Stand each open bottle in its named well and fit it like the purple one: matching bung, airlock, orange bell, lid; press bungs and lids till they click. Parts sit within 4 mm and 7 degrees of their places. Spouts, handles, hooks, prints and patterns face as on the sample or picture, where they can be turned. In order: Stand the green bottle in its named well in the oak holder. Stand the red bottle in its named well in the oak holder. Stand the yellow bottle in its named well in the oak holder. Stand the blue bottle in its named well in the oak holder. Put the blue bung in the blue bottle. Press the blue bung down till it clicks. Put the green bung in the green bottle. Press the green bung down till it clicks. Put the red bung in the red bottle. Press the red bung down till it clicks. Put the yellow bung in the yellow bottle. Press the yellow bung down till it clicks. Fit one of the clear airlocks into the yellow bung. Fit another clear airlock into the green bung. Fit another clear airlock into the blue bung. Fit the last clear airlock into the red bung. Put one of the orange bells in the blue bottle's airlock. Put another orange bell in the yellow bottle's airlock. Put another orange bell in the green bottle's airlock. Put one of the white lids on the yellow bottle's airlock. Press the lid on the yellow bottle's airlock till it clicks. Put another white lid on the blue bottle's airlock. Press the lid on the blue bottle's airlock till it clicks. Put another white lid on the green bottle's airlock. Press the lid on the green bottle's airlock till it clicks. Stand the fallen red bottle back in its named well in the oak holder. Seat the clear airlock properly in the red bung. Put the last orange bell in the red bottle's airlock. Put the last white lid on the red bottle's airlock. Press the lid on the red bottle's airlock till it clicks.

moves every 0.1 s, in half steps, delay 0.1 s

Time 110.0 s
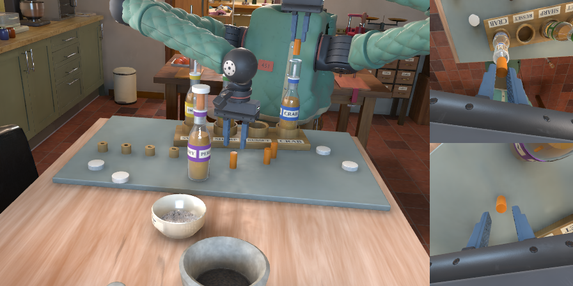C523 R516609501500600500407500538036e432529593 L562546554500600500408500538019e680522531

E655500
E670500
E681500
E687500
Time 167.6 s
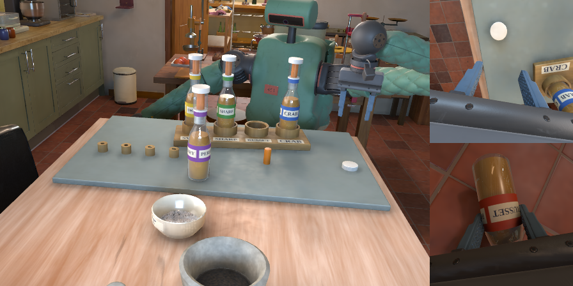C523 R392846722497583556579468552056e416679717 L599591518500600500408500538060e711571568

R500474500e502482492 L504476502e491480494
R501460497e503470493 L503462501e491464494
R501448502e501458497 L503452501e490456495
R501440502e496448500 L504442502e489454493
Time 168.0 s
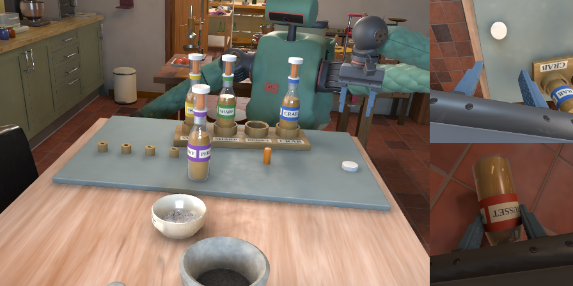C523 R391842722497583556579468552056e415675716 L600587518500600500408500538060e711567568

R501444502e498454501 L504446502e489456493
R500448500e502458499 L503450501e489456493
R499452498e504464495 L503456501e490458492
R500452500e504462495 L503454501e491458494
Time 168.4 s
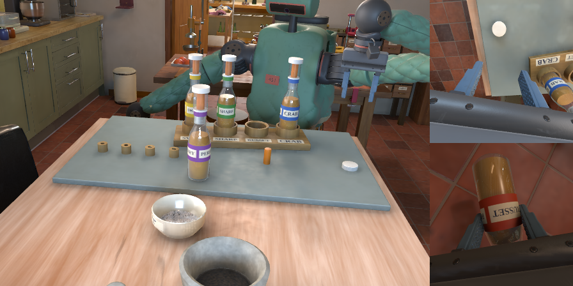C523 R392832722497583556579468552056e414664717 L600577518500600500408500538060e710558568

R500452500e504462495 L504454502e491458494
R500454500e505464497 L504456502e491460494
R500452500e503462498 L504456502e491460494
R500452500e503462498 L503456501e490458492
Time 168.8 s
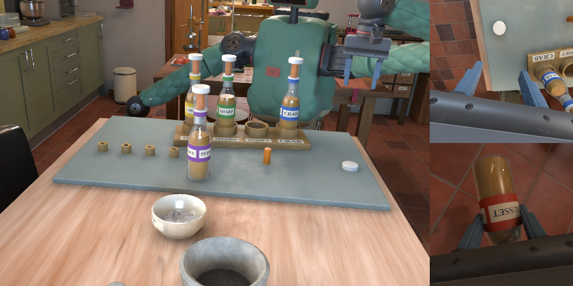C523 R391823722497583556579468552056e414655717 L600568518500600500408500538060e710549568

R500454500e504464495 L504458502e490460492
R502452499e504462495 L503456501e490458492
R502458499e510468494 L504462502e491460494
R501472502e514484492 L504476502e491470494
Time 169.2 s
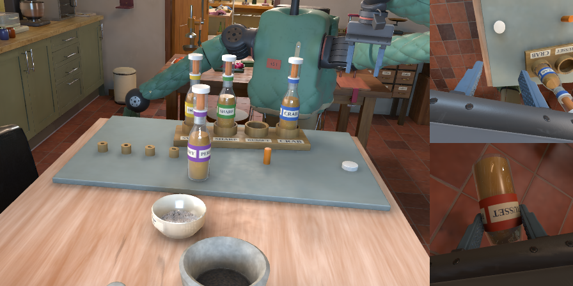C523 R391814722497583556579468552056e414646717 L599559518500600500408500538060e710540568

hold
R503494501
hold
hold
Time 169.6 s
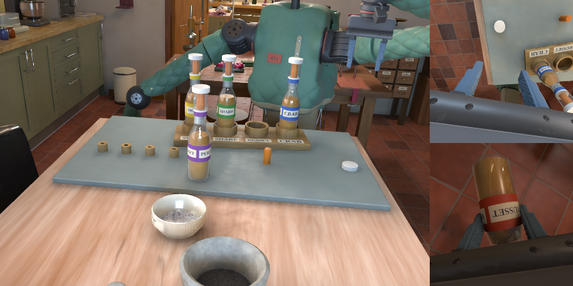C523 R392811722497583556579468552056e416644716 L600557518500600500408500538060e711536568

hold
R502468487497498502500
R503440475494496501500 L503496501
R502410458489496502500
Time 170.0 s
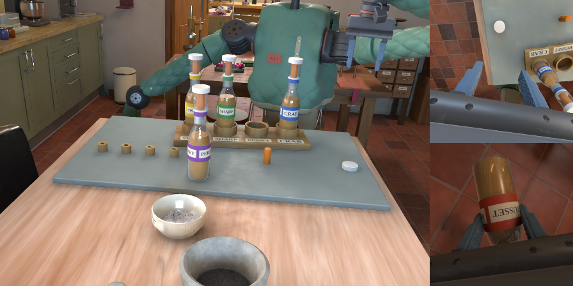C523 R392810721496583556579468553056e414642716 L600557518500600500408500538060e711536568

R505398455488496503500
R505386447488494503500
R508386448488494503500
R509390447488494503500
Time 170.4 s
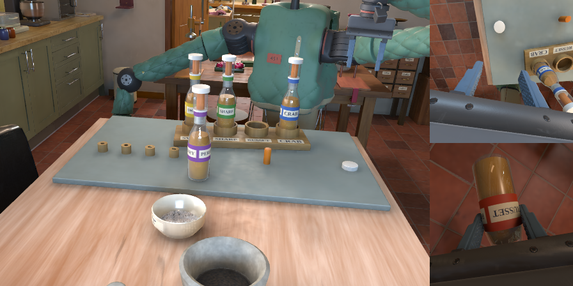C523 R392791712492587548577475558056e404622723 L599556518500600500408500538060e711536568

R508390448488494503500
R510388444487494501500e480424543
R513392445487494501500e485432540
R516390443487492501500
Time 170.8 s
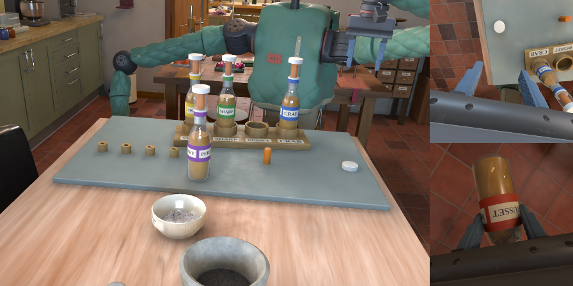C523 R394769701489591540575482564056e398604733 L599556518500600500408500538060e711536568

R518392442487492501500
R520394441487490501500
R523396439488490500500
R528396438487488498500
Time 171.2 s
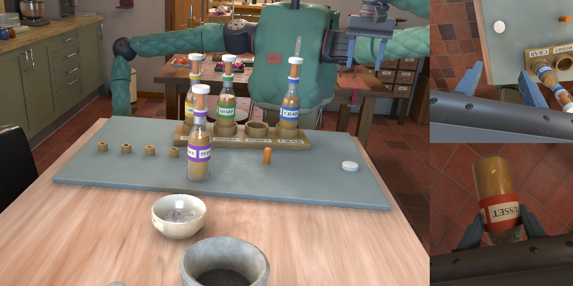C523 R397748689486594530571489570056e397592744 L600556518500600500408500538060e711536568

R530398439487488498500
R533400439487488498500
R536398437489490497500
R539400441492490498500
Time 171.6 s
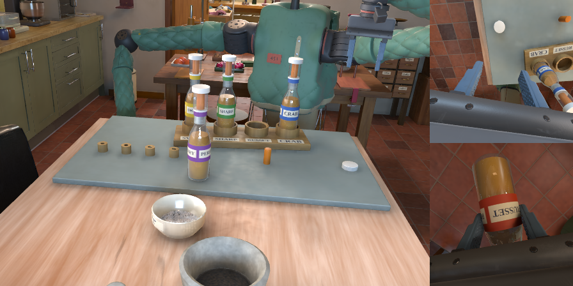C523 R403727676485597520565495576056e397584754 L599556518500600500408500538060e711536568

R542398439492488498500
R545404444492488498500
R549402442491490496500
R553404446493492497500e495486489
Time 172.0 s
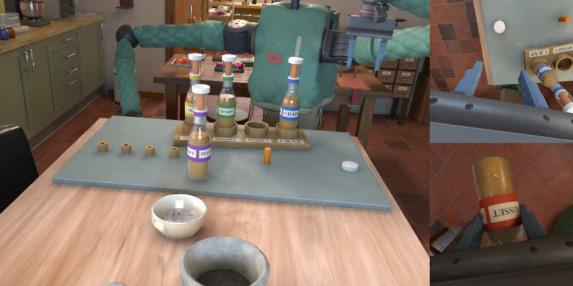C523 R411708664485598512558499581056e398580758 L599556518500600500408500538060e711536568

R556402446495492496500e494486483
R558402450496492498500
R561402450495494496500
R561402455497496495500
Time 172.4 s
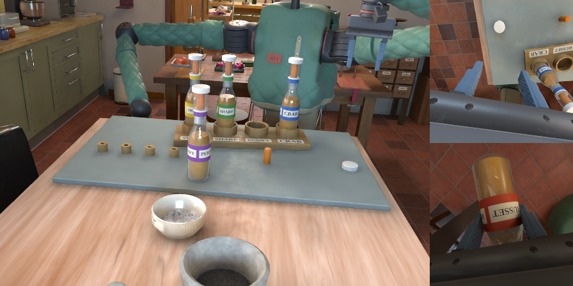C523 R422689653487599508553501584056e398578757 L599556518500600500408500538060e711536568

R561402458497496495500
R562402459498498497500
R560400460499500494500
R557396462499502494500e490484454
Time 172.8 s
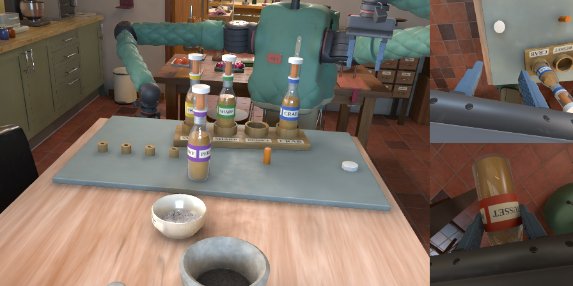C523 R434669644489599505551501586056e397576753 L599556518500600500408500538060e711536568

R554394466497502492500
R553390467496504493500
R548390470496508490500
R545386470495510489500
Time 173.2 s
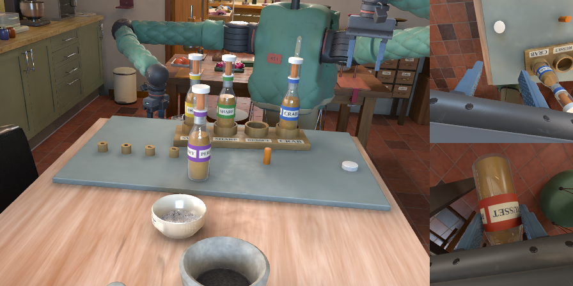C523 R445649636494600503553500585056e395573748 L599556518500600500408500538060e711536568

R540390470494512490500
R542386469492514491500e495474465
R541386467491518489500e495470465
R545386463490522487500e495468461
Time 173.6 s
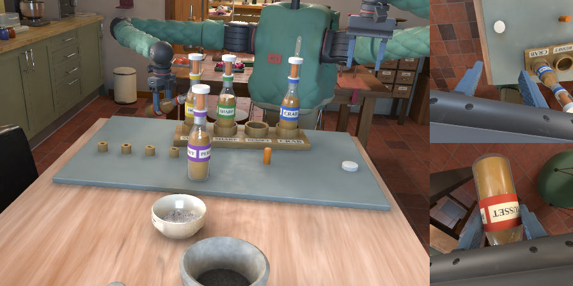C523 R454626630502600499560500580056e395569743 L599556518500600500408500538060e711536568

R549392458487528487500
R554402455485530488500
R556412454485532488500
R558420450484534489500
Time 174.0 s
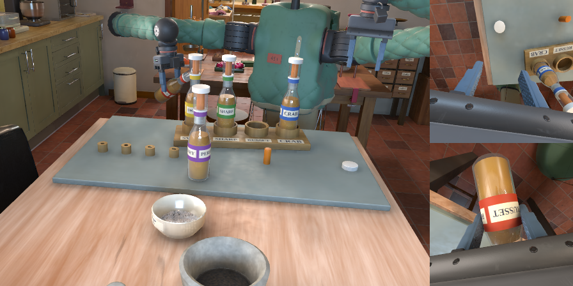C523 R463605622509599490573500568056e394563735 L600556518500600500408500538060e711536568

R555434452485534491500
R546450460488528491500
R536460471490520492500
R521476485493510497500
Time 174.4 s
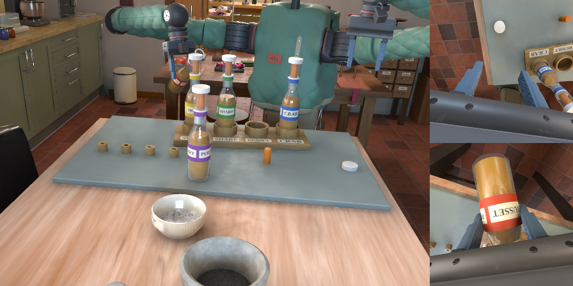C523 R474592612512597477587500549056e394558725 L600556518500600500408500538060e711536568

R508488495497504499500e501492483
Re501494490
hold
hold
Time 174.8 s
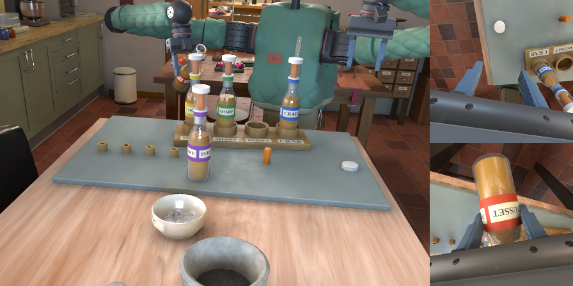C523 R476589609513596474589500545056e394557723 L600556518500600500408500538060e711536568

hold
hold
R502496503
R503498505
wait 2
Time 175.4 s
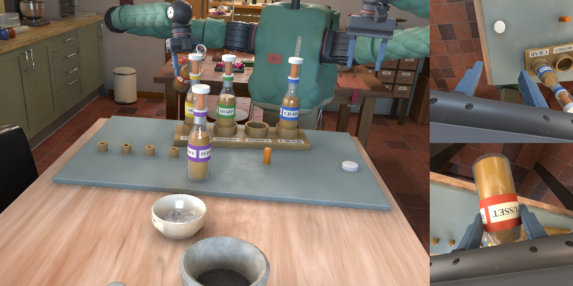C523 R477590610513596475589500545056e394557723 L600556518500600500408499538060e711536568

hold
R522488482492510498500
R543482464486522497500
R561476450482528494500
R563476447481532493500
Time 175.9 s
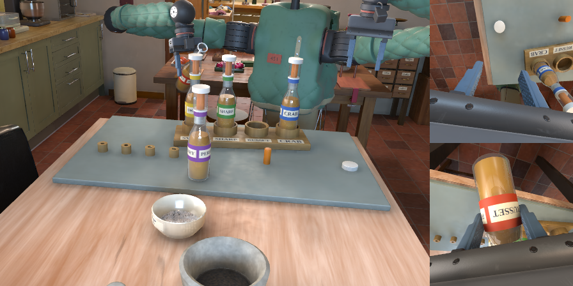C523 R480589606512594469592501539056e394556719 L600556518500600500408500538060e711536568

R565476446479534492500e513478419
R564478448478534495500e514476416
R560480453477532498500e515478418
R556484458477532498500
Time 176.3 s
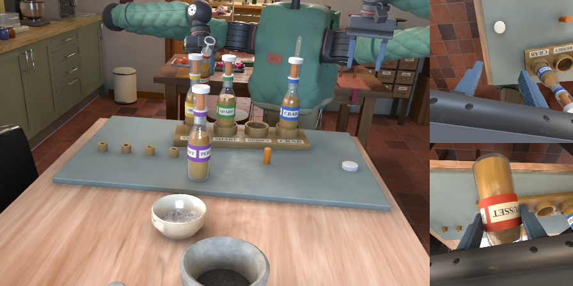C523 R493585595507589454599500516056e396551704 L600557518500600501408499538060e711536568

R553486460476532499500
R550488462475530501500
R550492462474530504500
R550494462474530504500e538484399
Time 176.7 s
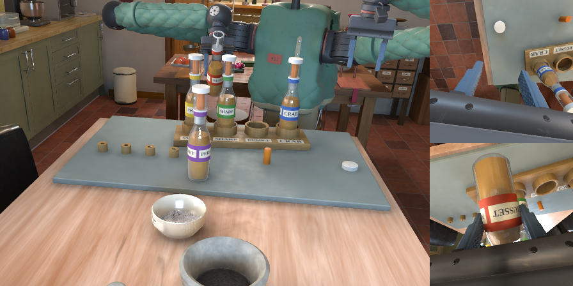C523 R504583586496580440600500494056e401547687 L600556518500600500408499538060e711536568

R553496460473530505500e548486388
R557500455474528507500e559488379
R562506445474528507500e570500367
R566510436474526507500e581504365
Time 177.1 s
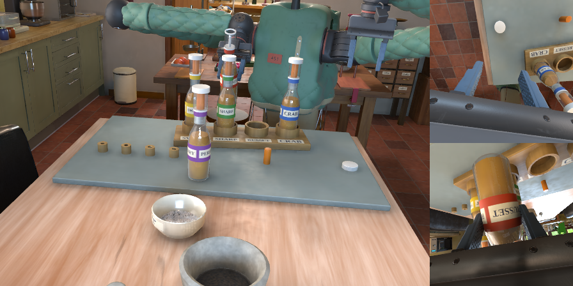C523 R515582576479567429596501473056e411544664 L600556518500600500408499538060e711536568

R568514427476520508500e588506372
R565518427481514507500e584510389
R556518435486508504500e571516413
R546514445489506505500 L497494507
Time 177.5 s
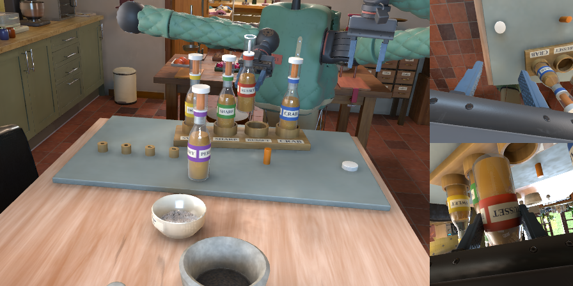C523 R529586561465554423591500459056e428544639 L600557518500600501408499538060e711536568

R532510461492504503500
R523506472494502501500
R509500488
R502498499498500501500
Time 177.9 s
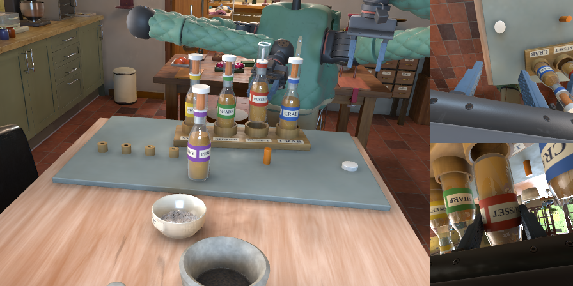C523 R536589552461548421590499455056e437546628 L600557518500600500408499538060e711536568

R498496504
hold
hold
R499496503
hold
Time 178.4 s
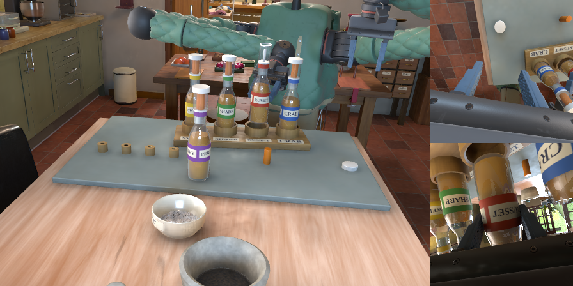C523 R537589551461548421590499456056e438546627 L600557518500600500408499538060e711536568

R498496504
hold
R498494504
hold
hold
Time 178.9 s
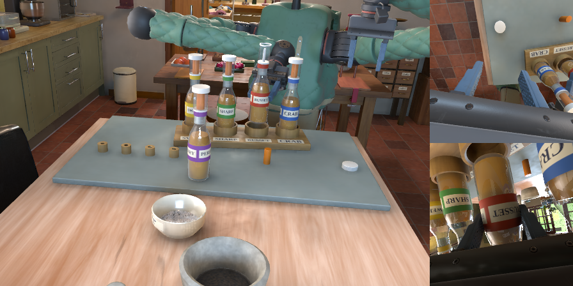C523 R537589551461548421590499456056e438546628 L600557518500600500408499538060e711536568

R498500504
R496506505
R496512505
R498514504
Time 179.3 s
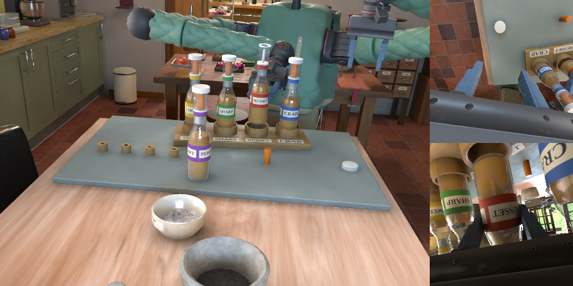C523 R536590551461548421590499456056e438546628 L600557518500600500408499538060e711536568

R499518503
R499520503e501516494
R499520503e501516494
R498518504e502512496
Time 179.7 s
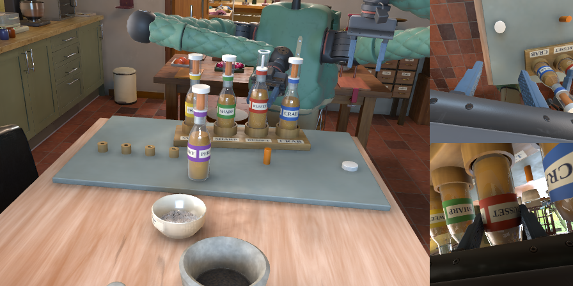C523 R536595551461548421590499456056e438549627 L600557518500600501408499538060e711536568

R498520501
R499514503
R499510503
R499508503500500500510
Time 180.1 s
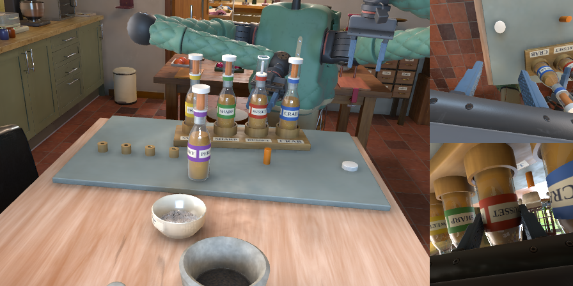C523 R536599551461548421590499456056e438551627 L600557518500600501408499538060e711536568

R499502503500500500509
hold
hold
R498498504
hold
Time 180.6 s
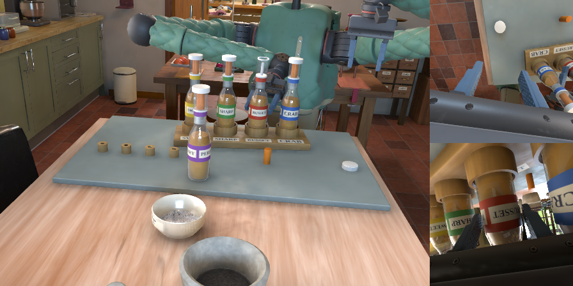C523 R536600551461548421590499456065e438551627 L600557518500600500408499538060e711536568

R500496507
R509484523e514462496
R519468542e521438496
R527444559506498499500e512438504
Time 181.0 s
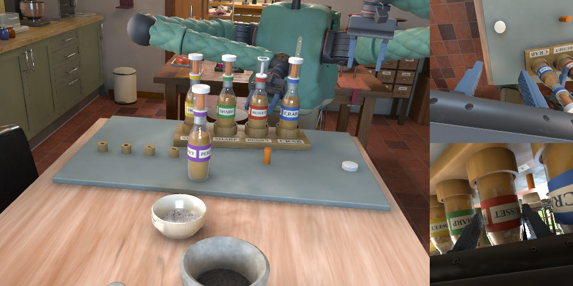C523 R536600553461548421590499456065e438549627 L600557518500600501408499538060e711536568

R525432567516494495500e496460517
R513424555525492494500e482464528
R502426541532488492500e476468536
R497428525537488491500
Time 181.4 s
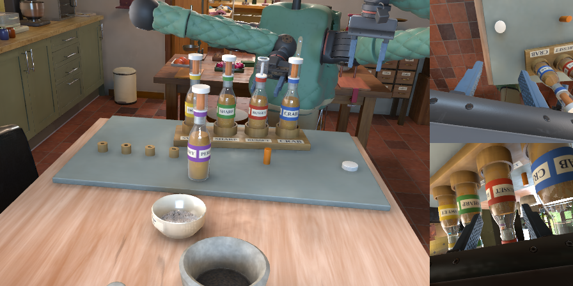C523 R541587564465556425591501459065e439537630 L600556518499600500408499538060e711536568

R499426517539486490500
R502426511536486490500
R503420505536486490500
R505418497537488491500
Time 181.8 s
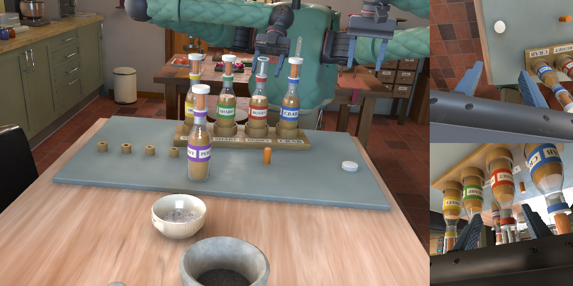C523 R541573568476575439595505468065e434531637 L600557518500600500408499538060e711536568

R505418490537488491500e512478497
R503428482534486491500
R500438477534486491460
R494456471537486491460
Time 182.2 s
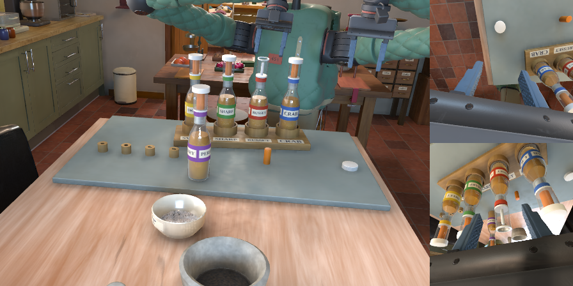C523 R542557565486590459598505479065e436525638 L600557518500600501408499538060e711536568

R490472469537488491460
R483490466537488491474e519512474
R479502466534488491500e520494483
R478506472530488491500e518496484
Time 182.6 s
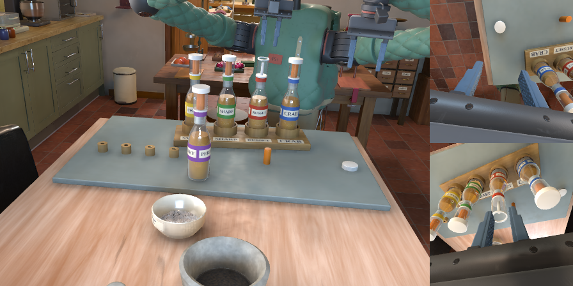C523 R541551558495598483599503489023e440526633 L600557518500600501408499538060e711536568

R482508478522490493500e517514478
R488504489512494497500e512522478
Re509514485
R499498503500500500500
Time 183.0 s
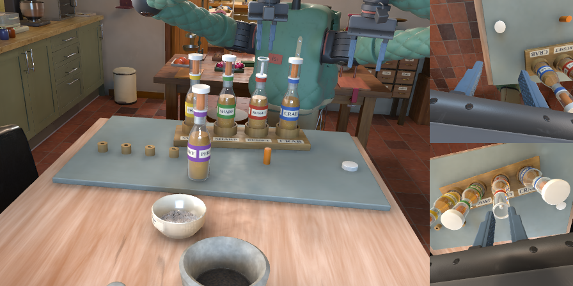C523 R537553553500600500600500496023e442526631 L600557518500600500408499538060e711536568

hold
hold
hold
R500508496
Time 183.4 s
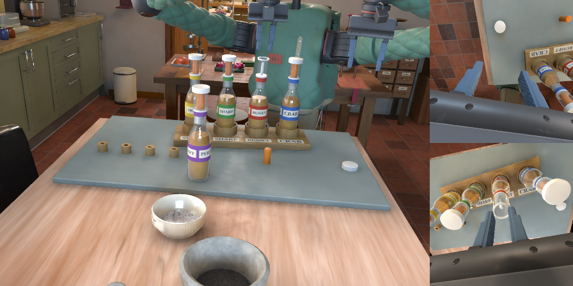C523 R537553553500600500600500496023e442526631 L600556518500600500408499538060e711536568

R499518491
R500522493
R500518500
R500512504
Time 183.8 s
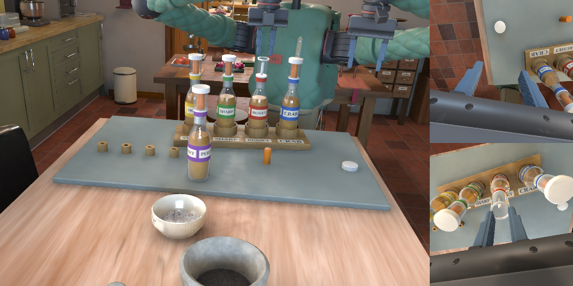C523 R537557551500600500600500496023e442528630 L600557518500600501408499538060e711536568

R499508506
R497504507
R496504509
R496506509
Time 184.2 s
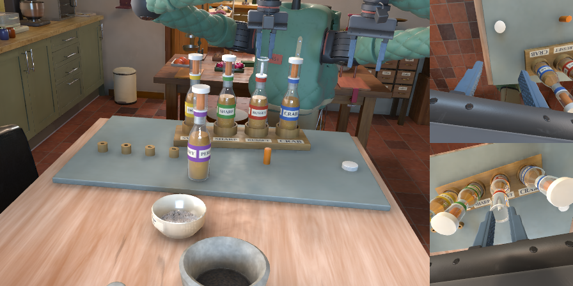C523 R537559552500600500600500496023e441529630 L600556518500600500408499538060e711536568

R498508508
R497510507
R499514506
R498518504
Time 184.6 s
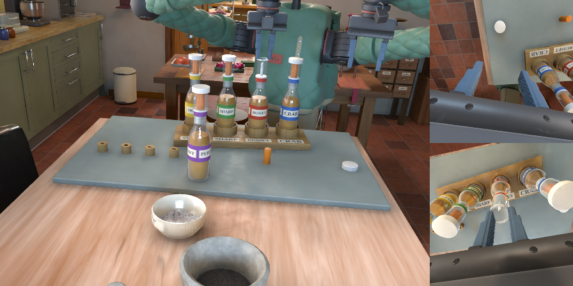C523 R537560553500600499600500496023e441529631 L600556518500600500408499538060e711536568

R498522504
R497526502
R498532501
hold
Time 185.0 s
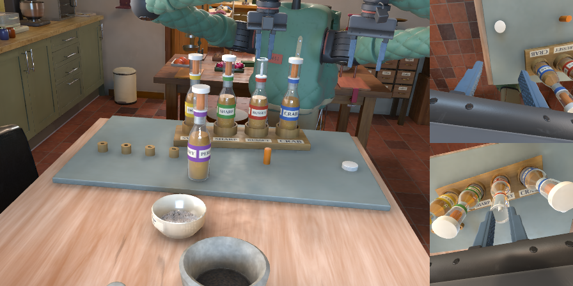C523 R537560553500600499600500496023e440530631 L600556518499600500408499538060e711536568

hold
hold
R497510502 L486480500
R495488503 L470468497
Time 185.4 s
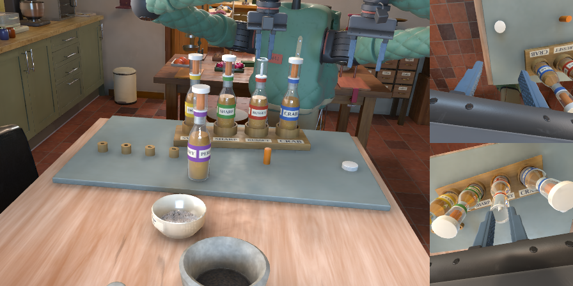C523 R537560553500600499600500496023e441530631 L600557518500600500408499538060e711536568

R486464508 L443480495499500498500
R473442517e495464519 L422506496499500498475
R450430529e482452539 L408534496
R427430538500500500537e471440563 L405554495
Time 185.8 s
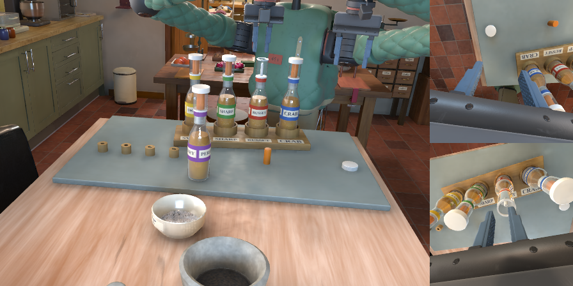C523 R533553554500600500600500496023e440526633 L587555516500600501408500538050e702533564

R413442542e461458569 L405570491
R408452541 L411572489
R402460540e453500560 L413582488e423526463
R400468541e455484572 L417586488e423528468
